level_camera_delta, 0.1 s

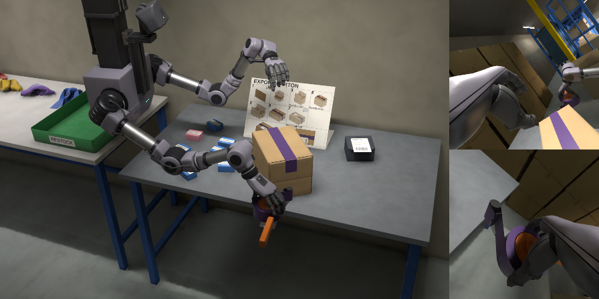R 81 1148 1405, -3 100 -3, 88 2 -48, 96, tips 16 -5 125, 27 111 119, 5 113 122, -16 108 121, -40 104 102. L 151 855 1818, 9 77 -63, -13 64 76, 51, tips 15 -14 124, 23 -79 125, 5 -80 125, -14 -79 122, -35 -80 109. Base. Camera 2043, -4 54 84, 100 7 0

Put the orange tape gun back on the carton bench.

R501498499500500500491t500529502i505490503m498482502r499491502l500501499 L501500499500500500499t500501500i500500500m500500500r500500500l500500500 B520449553
